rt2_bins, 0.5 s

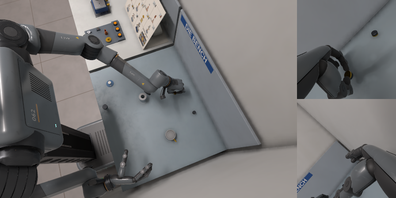R 338 -266 998, 75 66 -6, 66 -75 4, 96, tips 17 -13 122, 29 106 124, 6 107 125, -18 107 121. L 662 21 812, 0 0 -100, -98 18 0, 6, tips 17 -29 108, 25 -59 109, 6 -44 66, -13 -40 59. Camera 402 -292 1772, 9 32 -94, 94 -35 -3

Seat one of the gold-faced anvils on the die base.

0 128 128 128 128 128 128 0 128 128 128 128 128 128 128 128 128 128 128 128 90 51 140 128 129 75 255 128 128 128 128 128 128 128 127 127 128 127 127
